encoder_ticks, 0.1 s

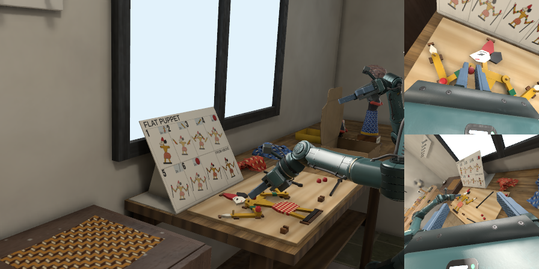R joints 29 63 25 141 -80 73 40, 348 -213 319, 68 67 -29, 55 -73 -40, 110. L joints 82 73 -86 113 -127 54 51, 545 338 61, 70 -2 -71, -2 -100 1, 16. Torso joints 245. Base. Camera 194 1544 514, 39 -89 -22, -91 -41 4
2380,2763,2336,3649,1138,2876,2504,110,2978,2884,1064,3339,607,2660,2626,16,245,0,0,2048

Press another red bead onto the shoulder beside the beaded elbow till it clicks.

2381,2764,2335,3649,1138,2875,2504,110,2978,2883,1064,3339,607,2661,2626,0,245,0,0,2048
